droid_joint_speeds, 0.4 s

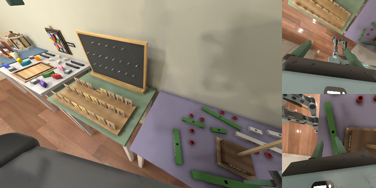R joints 121 108 -117 133 -79 64 -74, 258 -366 80, -2 47 -88, 100 3 -1, 38. L joints 23 140 35 89 143 -108 26, 372 344 548, 0 0 -100, 0 -100 0, 110. Torso joints 403. Base. Head 13 46. Camera 193 17 548, 68 15 -72, 22 -98 0

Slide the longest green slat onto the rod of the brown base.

[-0.04, -0.03, -0.05, -0.04, -0.02, -0.08, -0.04, 0.65, 0.00, 0.00, 0.00, 0.00, 0.00, 0.00, 0.00, 0.00, 0.000, 0.000, 0.000, 0.000, 0.00, 0.00]
